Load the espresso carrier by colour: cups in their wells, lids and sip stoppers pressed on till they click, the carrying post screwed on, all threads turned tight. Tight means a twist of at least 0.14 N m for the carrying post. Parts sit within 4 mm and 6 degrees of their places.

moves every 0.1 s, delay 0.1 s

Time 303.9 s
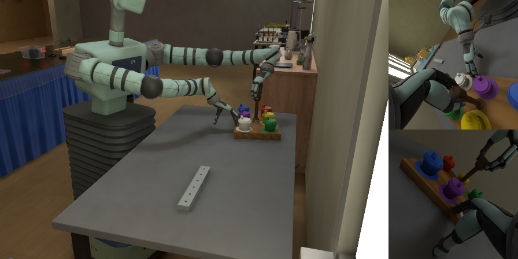C521 R534634627503600499599497491081t513490603i518589604m504590605e454580579 L570604635500600498560502580024t514480604i520442606m505443605e522567683

L499498498502499500500t500501500i500499500m499500500
L499498498502498500500i500499500m500499500
L499499499501497500500t500501500i500498500m500498500
R499505499501500504500m501501501 L499499500501488500500t500500499i500497500m500497500e500510515
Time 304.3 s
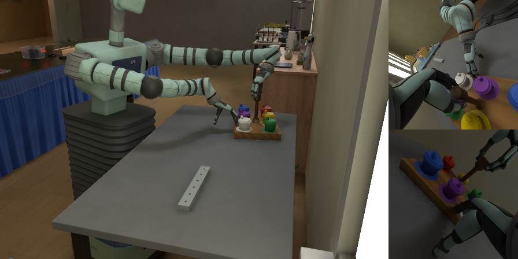C521 R534634627504600499599496491081t513490603i518589604m504589605e454580579 L570604635500600499558501582029t515483605i520441606m505441605e522568684

L499499500501477500500t500503499i500495500m500495500
L500499501500465500500t499506500i500493500m500493500
L499499501500456500500t498505500i500495500
L499499500500452500500t499502500
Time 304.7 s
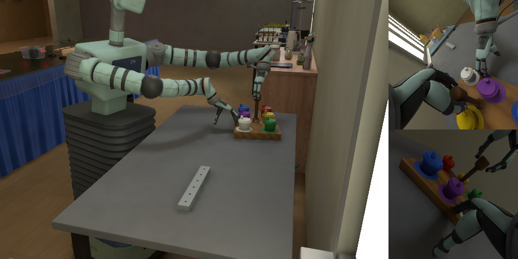C521 R534634627503600499599497490081t513490603i518589604m504589605e454580580 L570603635500600501520499598039t514487604i520435606m505435605e521572697

L499500499499450500500t499500500
L499500499499450500500
Rm500501501 L500500500499451500500
L500500500499451500500t500499500
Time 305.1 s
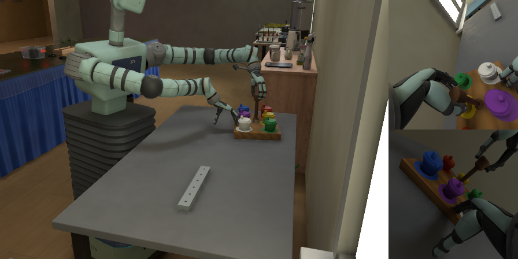C521 R534634627503600499599497490081t513490603i518589604m504590605e454580580 L570603635500600501447500585042t513488604i520434606m505434605e518570714

L500499499500450500500
L500499499500450500500
L500499499500450500500
L500499499500450500500
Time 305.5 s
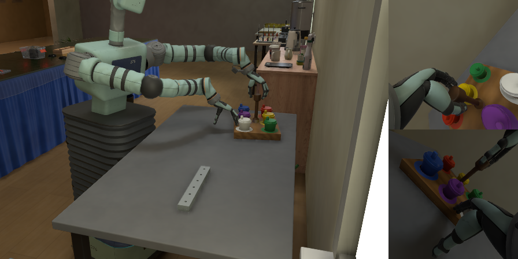C521 R534634627503600499600497491081t513490603i518589604m503590605e454580580 L570604635500600500403500526041t513488604i520434606m505434605e519566712

R499506499 L501499500500450500500
L500499500501450500500e507488457
L500499499501450500500
L500498499501457500500
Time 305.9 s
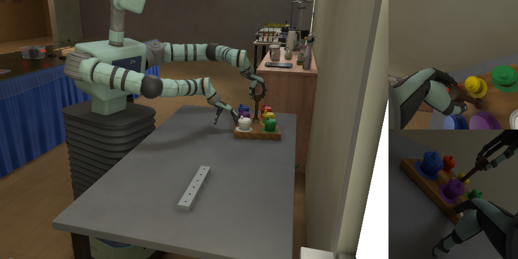C521 R534634627503600499599497490081t513490603i518589604m503590605e454580580 L570604635501600499412500452041t513488604i520434606m505434605e522562697

Rm501501501 L500498499501466501500e499481464
L500498500501479500500
hold
hold
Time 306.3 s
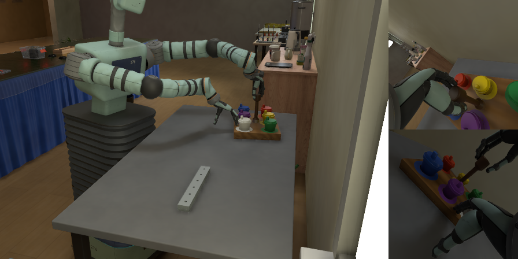C521 R534634627503600499599497491081t513490603i518589604m504590605e454580580 L570603635501600500440501420041t513488604i520434606m505434605e522555683

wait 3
Rm501502501
L500500500
hold
hold
Lt500498500i500502500m500502500
L500500500500501501500t500493500i500508500m500508500
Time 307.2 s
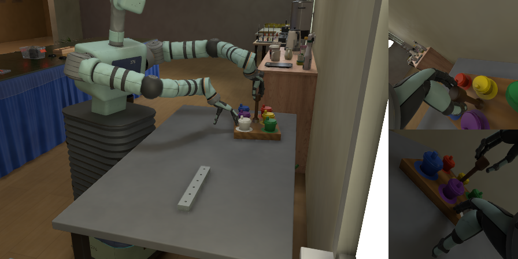C521 R534634627503600499599497490081t513490603i518589604m504590605e454580580 L570603635501600500440501420041t513487604i520434606m505434605e522555682

Rm500502500 L500500500500502501500t500488500i500513500m500512500
L500499500500504500500t500491500i500506500m500508500
L500499500500514500500t500495499i499503499m500502499
L500499500500524500500t501485495i498507497m500506496
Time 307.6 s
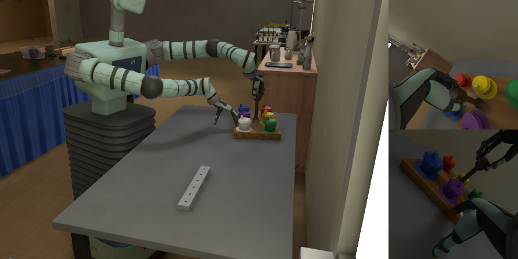C521 R534634627503600499599497490081t513490603i518589604m503590605e454580580 L570604635500600500435500424027t513481605i521441606m505441606e522555683

Rm501502501 L500499500500523500500t502475491i498512496m500511495
L500499500500519500500t502475491i498513496m500511495
Rm501502502 L500498500500517500500t502474491i498515496m500513495
L500498500499516500500
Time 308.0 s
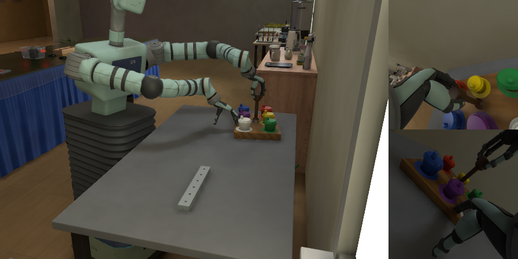C521 R534634627503600499599497490081t513490603i518589604m503590604e454580580 L570604635500600500414500449025t514479604i520442605m505442605e522558692

L500498500499516500500
L500499499500519500500
L500499500500500500500
hold
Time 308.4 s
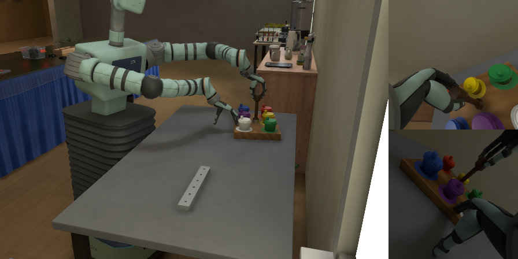C521 R534634627503600499599497490081t513490603i518589604m503590605e454580580 L570604635500600500405500470025t514480604i520442605m505442605e522560699

L500499499
hold
hold
L500499500500502500500
L500499500500512500500t502471488i498515495m499514495
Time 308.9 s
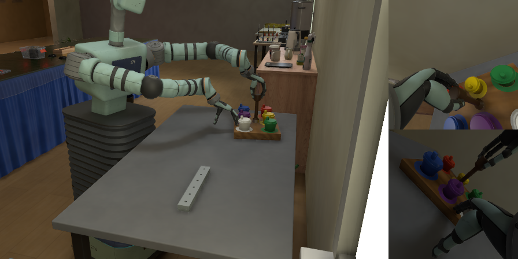C521 R534634627503600499599497490081t513490603i518589604m503590606e454580580 L570604635500600500407500463025t513480604i520442605m505442605e522560697

R499505499m501502500 L500499500500523500500t502470488
L500499500500529500500
L500499500500530500500i498516495
L500499500500529500500
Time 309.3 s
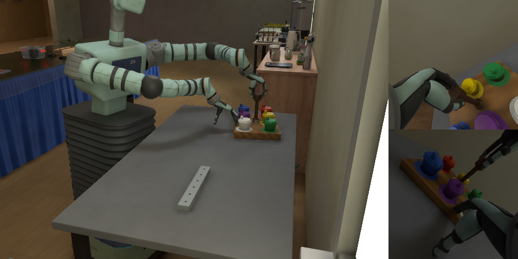C521 R534634627503600499599497490081t513490603i518589604m504590605e454580580 L570604635500600500400500492024t513479604i520442605m504442605e521562704

L500499500500529500500
L500499500500529500500
L500499500499527500500
L500499500499517500500
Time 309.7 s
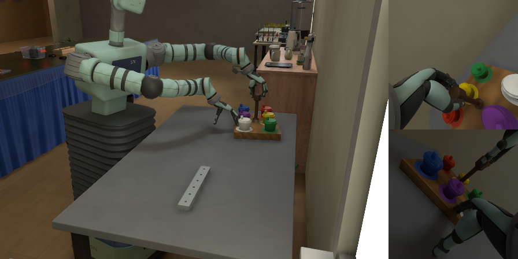C521 R534634627503600499599497490081t513490603i518589604m503590605e454580580 L570604635500600500407500536024t513479604i520443605m504442605e519563712

hold
hold
Rm501502501
R498505499 Lt501477492i498512497m501511496
Lt500492498i499504499m500504499
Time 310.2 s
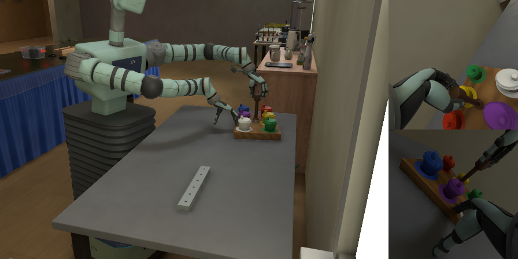C521 R534634627503600499599497490081t513490603i518589604m504590605e454580580 L570604635500600499413501550024t513479604i520443605m504442605e518564714

R499505499 Lt500501500i500499500m499500500
Lt500501500i500499500m499499500
Lt500501500i500498500m500498500
Rm500501502 Lt500501500i500498500m500498500
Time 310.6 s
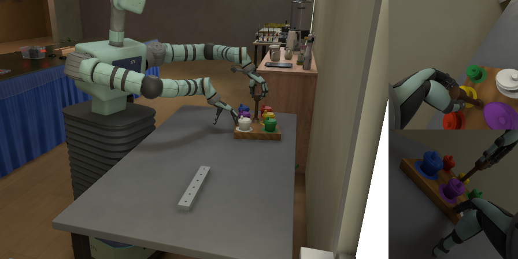C521 R534634627503600499599497490081t513490603i518589604m504590605e454580580 L570604635500600499413501550029t513482604i521440606m504440605e518564714

Lt500503500i500497500m500497500
hold
Li500499500m501500500
Lm501500500
Rm501501500 Lt500499500
Lt500499500m501500500
hold
Lt500497500i499504500m500503500
L500499500500501500500t500495500i499506500m500505500
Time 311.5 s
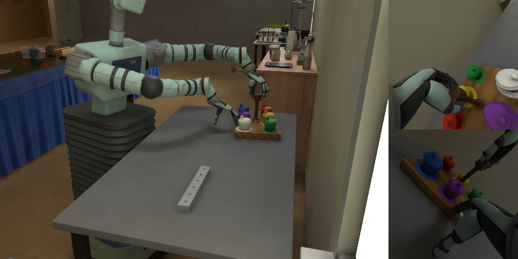C521 R534634627503600499599497490081t513490603i518589604m503590605e454580579 L570604635500600499413501550033t513484604i521438606m505438605e518564714

L500499500500502500500i500506500m500505500
Lt500499500i500501500m500501500
L500499500500501500500t501488497i499506498m500505498
L500499500500502500500t502476492i498512496m500511495
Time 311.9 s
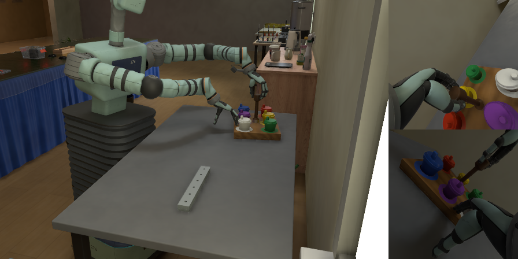C521 R534634627503600499599497490081t513490603i518589604m504590605e454580579 L570604635500600499414501551027t513481604i520442606m505441606e518564715

L500499500500503500500t503469488i498516495m499515494
L500499499500510500500
L500499499501519500500t502470488i498517495m500515494
L500499500500522500500
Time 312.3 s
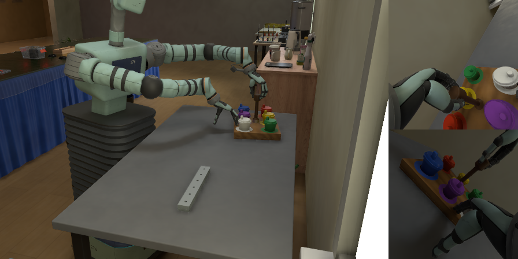C521 R534634627503600499599497490081t513490603i518589604m503590605e454580580 L570604635500600500424500565024t514479604i520443605m505442605e517565716

L500499500500521500500
L500499499500513500500
hold
hold
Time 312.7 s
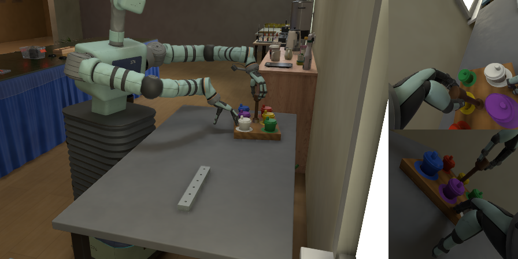C521 R534634627503600499599497490081t513490603i518589604m503590605e454580579 L570604635500600499438501578024t513480604i521443605m506442605e517566716

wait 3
Rm501500501 L500499499
hold
hold
Lt501484496i498508498m499508498
Lt500499500i500501500m500501500
Lt500501500i500499500m500499500
Lt500501500i500498500m500498500
Lt500501500i500498500m500498500
Rm500500502 Lt500501500i500497500m500497500
Lt500503500i500497500m500497500
Lt500503500m500499500
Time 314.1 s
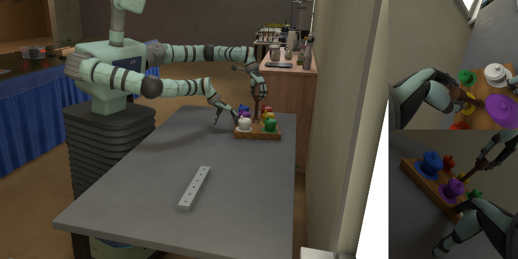C521 R534634627503600499599497490081t513490603i518589604m503590605e454580579 L570604635500600499438501578032t513483605i521440606m506439605e517566716

hold
Lt500500499
Rm501500501 Lt500498500
Li499500500
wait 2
Rm501500500 L500499500500501500500t500497500i500504500m500503500
L500499500500502500500t500495500i500506500m500505500
L500499499500502500500t500495500i500506500m500505500
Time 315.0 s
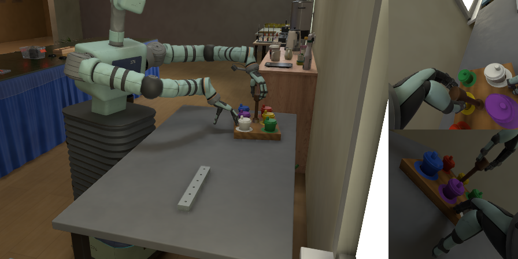C521 R534634627503600499599497490081t513490603i518589604m504590605e454580579 L570604635500600499439501579030t513483605i520440606m506440605e517566716

L500499499500504500500t499500500i500501500m500503500
L500499500500514500500t501489497i499505498m500504498
L499499500500527500500t502478493i499510497m499509496
Rm500500502 L500499500500539500500t502470489i498514495m499513494
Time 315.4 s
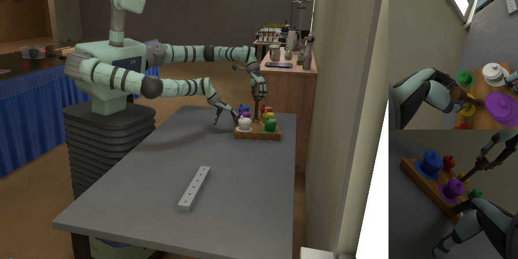C521 R534634627503600499600497490081t513490603i518589604m504590605e454580580 L570604635500600499448501585027t513482605i520442606m506442606e517567715

L500499499500547500500t502472490
L500498499500551500500i498515495m500513495
R499506498 L500498499500551500500
L500498498500544500500t501473490i498515496
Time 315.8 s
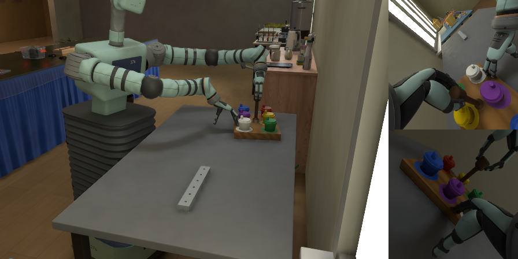C521 R534634627503600499599497490081t513490603i518589604m503590605e454580579 L570604635499600500512500599025t514480604i520443605m505442605e521571703

L500498498501533499500
L500498499501518499500
L500498499501506500500
hold
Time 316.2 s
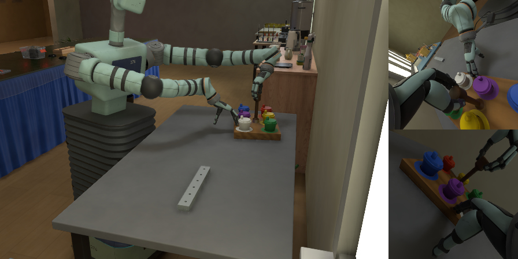C521 R534634627503600499600497491081t513490603i518589604m503590605e454580579 L570604635499600499558501581025t514480604i520443605m505443605e522567684

hold
L499499499500500500500
hold
hold
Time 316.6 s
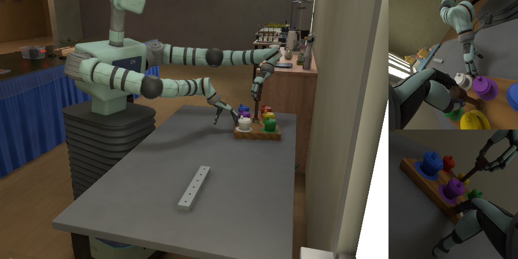C521 R534634627503600499599497491081t513490603i518589604m503590605e454580579 L570604635499600499560502580025t514480604i520443606m505443605e522567683

L500499499
Lt499476492i498513496m500511496
Rm501500501 L500499499501499500500t499490498i499505499m500505499
L500498498501498499500t500501500i500499500m500499500
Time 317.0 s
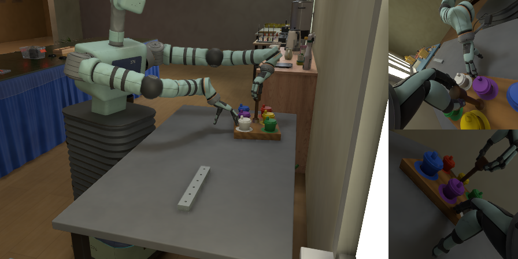C521 R534634627503600499600497491081t513490603i518589604m504590605e454580579 L570604635499600499559501580025t514480604i520443606m505442605e522567682

L500498498501497499500t500501500
L500499499501496500500t500501500i500498500m500498500
L500499500501488500500t500501500i500498500m500497500e500510516
Rm500500501 L499499500500476500500t499503500i500495500m500495500
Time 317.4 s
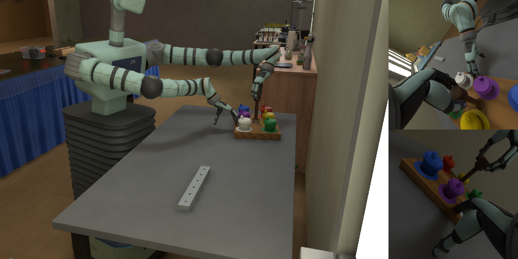C521 R534634627503600499599497491081t513490603i518589604m504590605e454580579 L570604635500600500554500584030t515483605i520441606m505441605e522567684

L499499500500464500500t498506500i500493500m500493500
R498505499 L500499501500454500500m500495500
L499499501500450500500t499502500
L499499500499449500500i500499500
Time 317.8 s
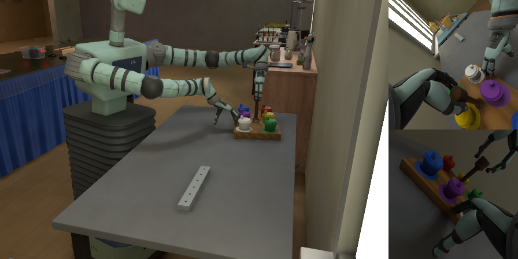C521 R534634627503600499600497491081t513490603i518589604m503590605e454580579 L571604635500600501498499600042t513489605i520434606m505434605e520573703

L499499499499449500500
L499500499499449500500
L499500499500449500500
R499506499 L500499499500449500500
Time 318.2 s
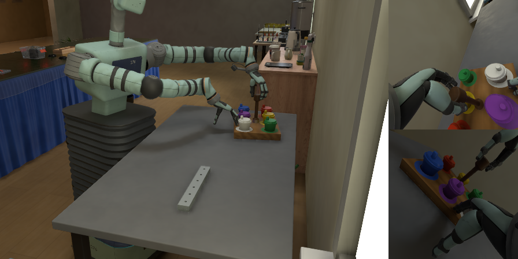C521 R534634627503600499600497491081t513490603i518589604m504590605e454580579 L570604635500600500429500570042t513488605i520433606m505434605e518568715

L501499499500449500500
L501499500500449500500
L500499499500455499500
Rm500499502 L500499499500465499500
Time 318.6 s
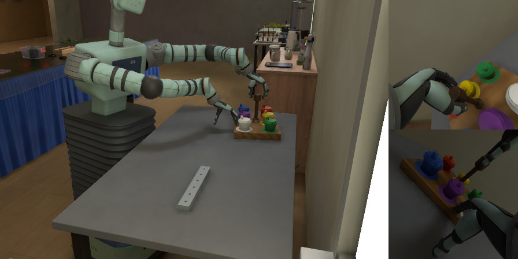C521 R534634627503600499600497491081t513490603i518589604m503590605e454580579 L570604635500600499400500501042t513488605i520433606m505434605e520564708

L500499500501479500500
R499505499 L500499500501492500500
hold
hold
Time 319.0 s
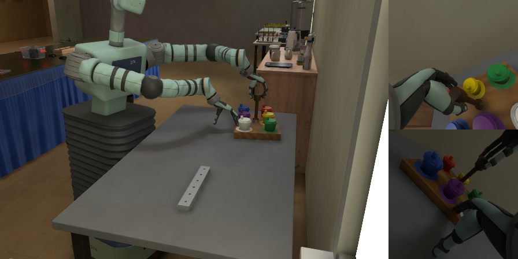C521 R534634627503600499600497491081t513490603i518589604m503590605e455580579 L570604635501600500403501475042t513488605i520433606m505434605e522563700

L500499499500501501500t499498500i500502500m500502500
L500499499500502501500t499492500i500508500m500507500
L499500500500502500500t500488500i500513500m500512500
L499500500500504500500t500497500i500503500m500502500
L500499500500515500500t501489497i499505498m500505498
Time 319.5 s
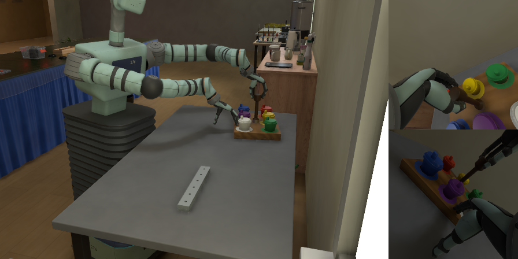C521 R534634627503600499600497491081t513490603i518589604m503590605e455580579 L570604635500600500402500478027t513481605i521441606m505440606e521563701

L500499500500528500500t502479494i498509497m500509496
L500499500500540500500t502473490i498513496m499513495
L500499500500548500500
L500499500500552500500t502473490i498514496m500514495
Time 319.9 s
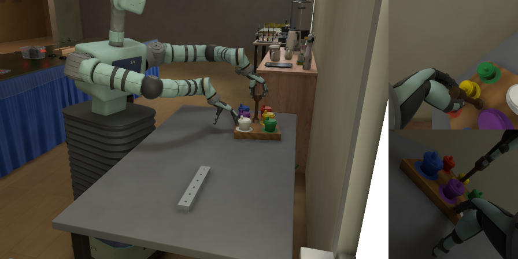C521 R534634627503600499600497491081t513490603i518589604m503590605e455580579 L570604635500600500401500517025t514479604i520442605m505441605e520565709

R499505498m501499501 L501499499499554500500t501474490
L501499499499554500500
L501498499499553500500t501473490
L501498499499553501500
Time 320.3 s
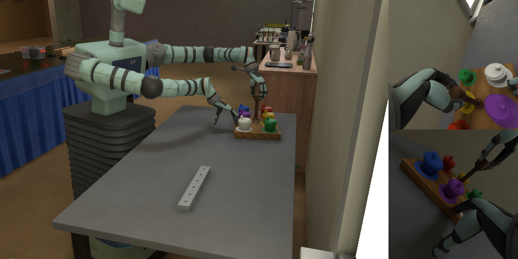C521 R534634627503600499600497491081t513490603i518589604m504590605e454580579 L570604635500600500452500588024t514479604i520443605m505442605e518570713

L501498499500553501500
L501498498499554500500
L501498498499552500500
L500498498500543500500
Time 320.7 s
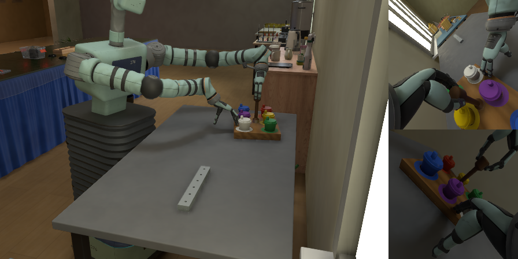C521 R534634627503600499600497491081t513490603i518589604m504590605e455580579 L570604635499600500521500598025t515480604i520443605m506442605e521572700

L501498498500533499500
L500498498500521499500t498473490m499512496
R499506499m500499501
Lt495474490
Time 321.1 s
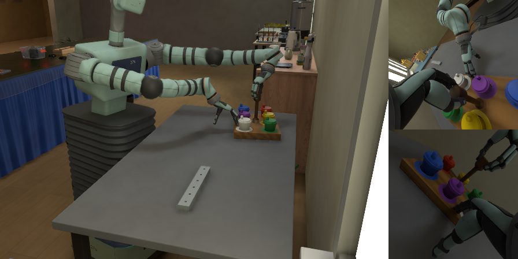C521 R534634627503600499600497491081t513490603i518589604m504590605e455580579 L570604635500600499566501575024t517479604i520442605m506442605e521565677

hold
L499500499
hold
Rm501498501
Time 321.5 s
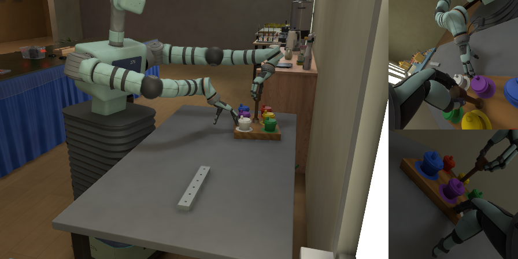C521 R534634627503600499600497491081t513490603i518589604m503590605e454580579 L570604636500600500567500575024t515479604i520442605m505442605e521565676

hold
Lt497476491i499514496
L500499498t497488497i499507499m500506498
Rm500498502 L500498497500499500500t500501500i499500500m500500501
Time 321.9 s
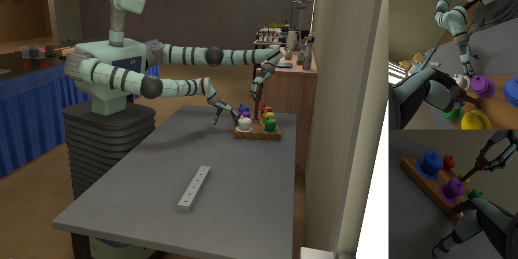C521 R534634627503600499600497491081t513490603i518589604m504590605e454580579 L570604636500600500567500575024t515479604i521442605m505442605e521565676

L499498497500498500500i499499500m500499500
L499498498500498501500t499501500i499498500m500498500
Rm500498502 L499499499500491501500t499501500i500498500m500497500
L498499499500480500500t499502500i500497500m500496500
